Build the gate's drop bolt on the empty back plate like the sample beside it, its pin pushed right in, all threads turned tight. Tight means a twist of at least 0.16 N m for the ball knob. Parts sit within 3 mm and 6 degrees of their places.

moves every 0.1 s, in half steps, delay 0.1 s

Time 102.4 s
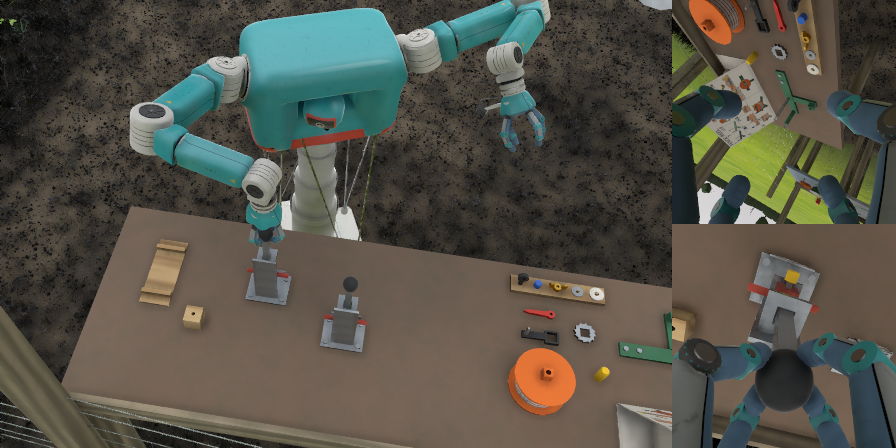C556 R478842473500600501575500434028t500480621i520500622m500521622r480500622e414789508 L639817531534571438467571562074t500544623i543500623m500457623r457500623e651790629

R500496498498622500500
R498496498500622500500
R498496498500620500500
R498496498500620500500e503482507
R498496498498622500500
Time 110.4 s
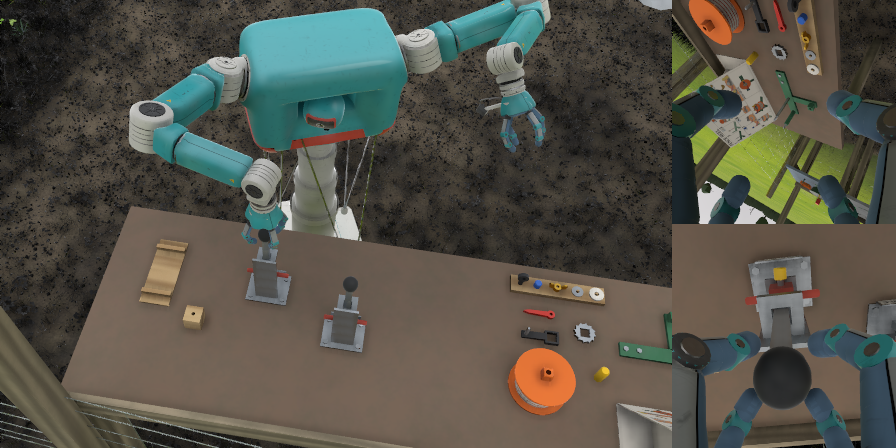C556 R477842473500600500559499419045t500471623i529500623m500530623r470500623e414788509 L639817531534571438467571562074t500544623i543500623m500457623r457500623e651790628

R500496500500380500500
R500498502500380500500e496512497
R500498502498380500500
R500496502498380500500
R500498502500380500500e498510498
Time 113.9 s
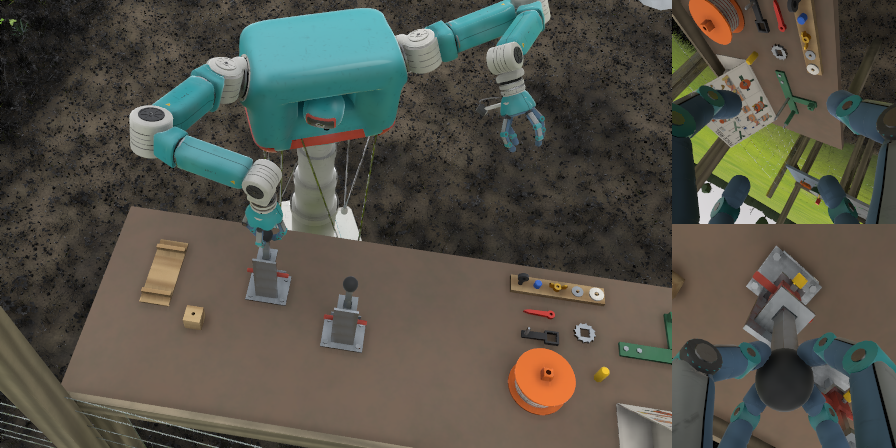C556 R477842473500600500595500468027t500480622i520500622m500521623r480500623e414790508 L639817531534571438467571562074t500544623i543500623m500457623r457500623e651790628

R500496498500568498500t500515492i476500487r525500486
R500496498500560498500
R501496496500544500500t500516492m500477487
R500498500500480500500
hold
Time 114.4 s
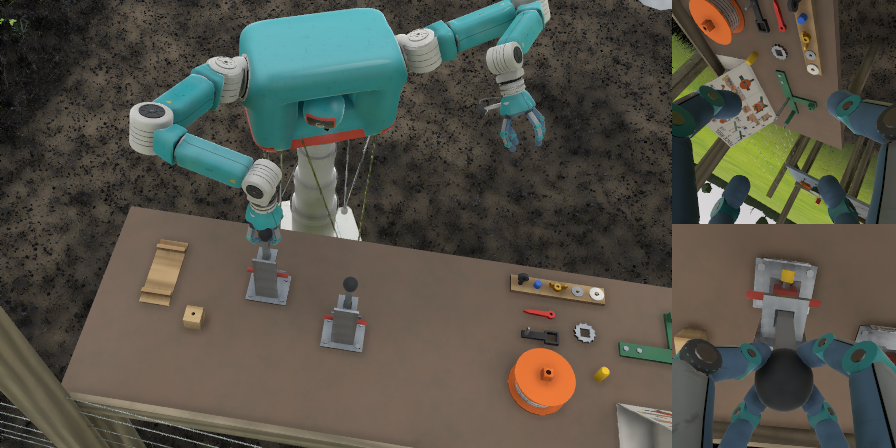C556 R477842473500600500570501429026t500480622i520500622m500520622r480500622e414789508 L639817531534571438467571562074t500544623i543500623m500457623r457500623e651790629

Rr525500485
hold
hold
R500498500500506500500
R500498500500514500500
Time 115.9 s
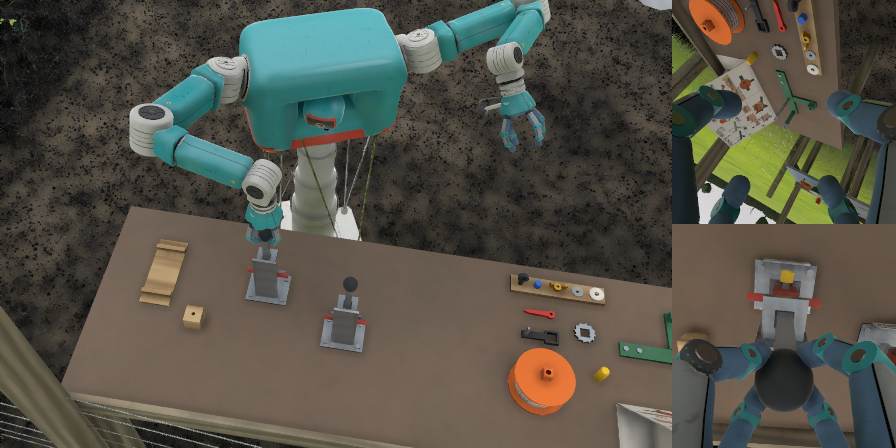C556 R477843473500600501566501425026t500480622i520500622m500520622r480500622e414789508 L639817531534571438467571562074t500544623i543500623m500457623r457500623e651790629

hold
Rt500511495i483499492m500484492r518499491
Rt500503499i495500498m500495498r506500498
Rt500499500i501500500m500501500r499500500
Rt500498500i502500500m500502500r498500500
Rt500497500i503500500m500503500r497500500
Rt500496500i504500500m500505500r495500500
Rt500490500i510500500m500510500r490500500
Rt500492501i509500501m500509501
Rt500494501
hold
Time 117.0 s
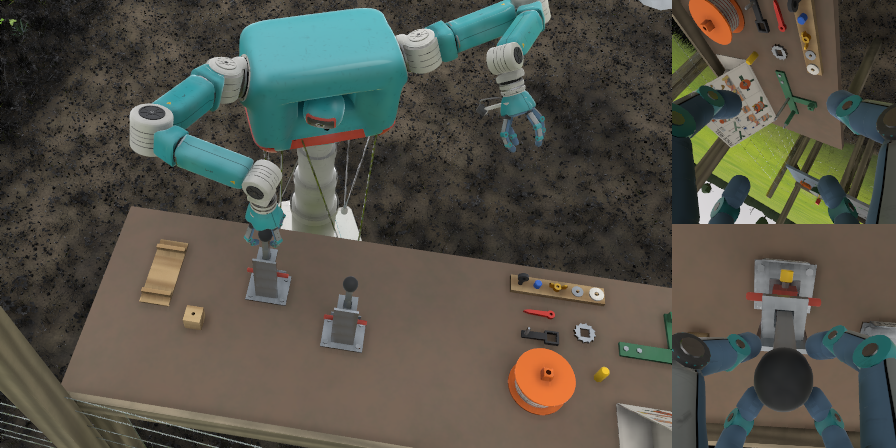C556 R477843473500600501565501424045t500470622i529500622m500529623r471500623e414789508 L639817531534571438467571562074t500544623i543500623m500457623r457500623e651790629

Rt500499500m500502500r498500500
Rt500499500
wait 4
R500498502
hold
hold
R500490502t500495500i506500500m500505500r495500500
R500478502t500491500i510500500m500509500r491500500
R496460501498500500500i509500500
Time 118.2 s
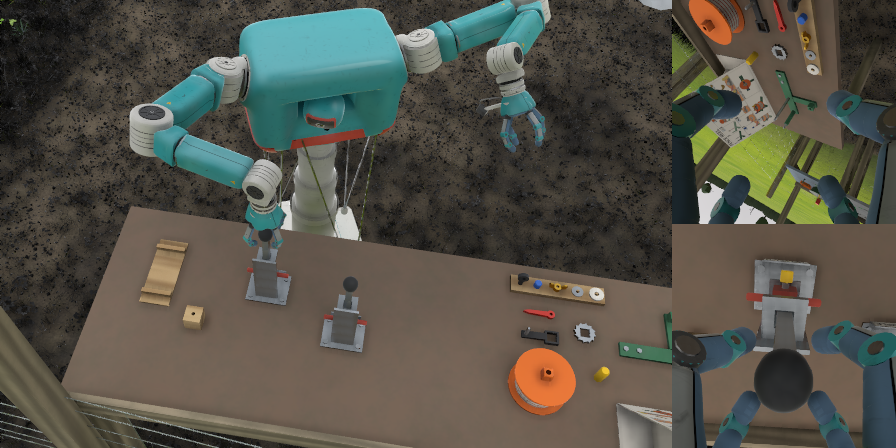C556 R477842473500600501565501424053t500467623i533500623m500533623r467500623e414789508 L639817531534571438467571562074t500544623i543500623m500457623r457500623e651790629

R489446502496500499500
R473440503491500496500
R453442501485500495500
R427446501477500494500
R413452500471500491500
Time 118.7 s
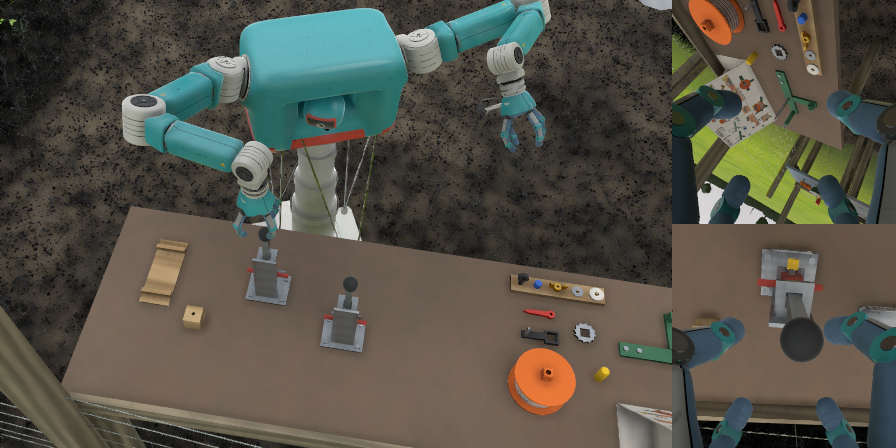C556 R472829473502600494565494425069t500459623i541500623m500541623r459500623e409785513 L639817531534571438467571562074t500544623i543500623m500457623r457500623e651790629

R410458502471500491500e415494576
R418464501473500491500
R441472501481500494500
R464484499488500498500
R484492499494500499500
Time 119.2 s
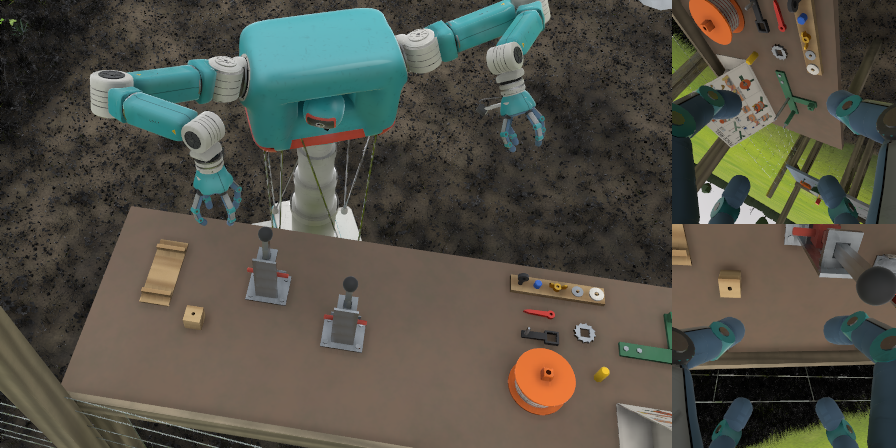C556 R451819473509595470564471429069t500459623i542500623m500541623r459500623e389784530 L639817531534571438467571562074t500544623i543500623m500457623r457500623e651790628

hold
hold
hold
hold
hold
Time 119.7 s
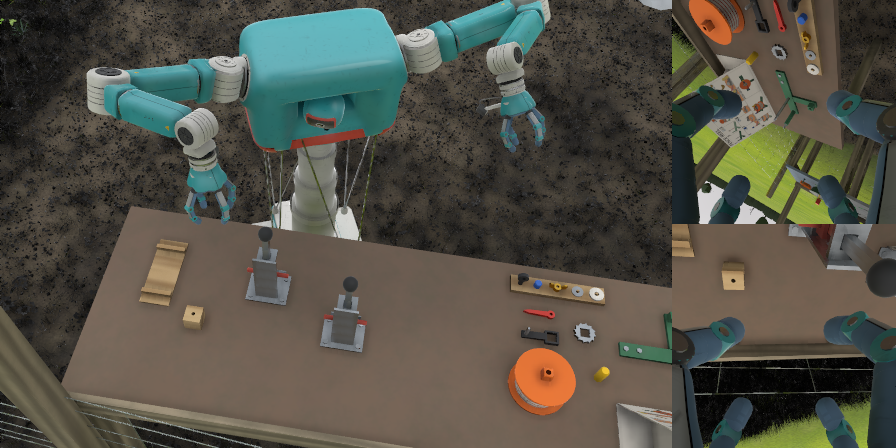C556 R449818472510594468564469430069t500459623i542500623m500541623r459500623e387784532 L639817531534571438467571562074t500544623i543500623m500457623r457500623e651790629

hold
hold
hold
hold
hold
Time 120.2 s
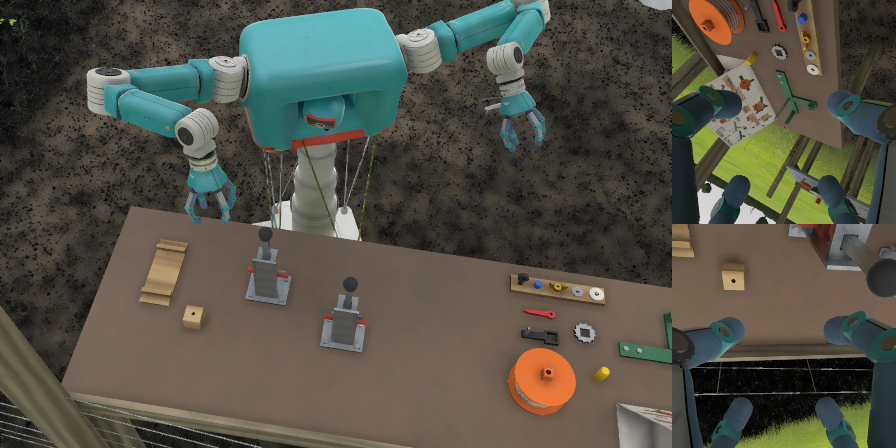C556 R449818472510594468564469429069t500459623i542500623m500541623r459500623e387784532 L639817531534571438467571562074t500544623i543500623m500457623r457500623e651790629

done
